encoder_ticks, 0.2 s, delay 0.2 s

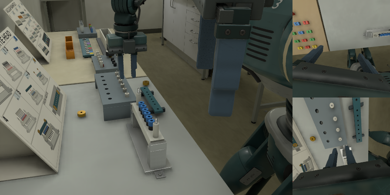R joints 116 33 -119 105 -72 72 -46, 438 -131 146, 0 0 -100, -94 -34 0, 25. L joints 19 119 11 122 131 -100 33, 273 351 342, 0 0 -100, 0 -100 0, 110. Torso joints 409. Base. Camera 325 633 458, 7 -89 -46, -100 -7 0
3364,2421,698,3247,1231,2862,1526,25,2269,3404,2169,3431,3535,916,2422,110,409,0,0,2048

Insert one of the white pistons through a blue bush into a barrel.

3316,2432,670,3240,1178,2822,1518,25,2269,3405,2169,3431,3535,916,2422,110,409,0,0,2048
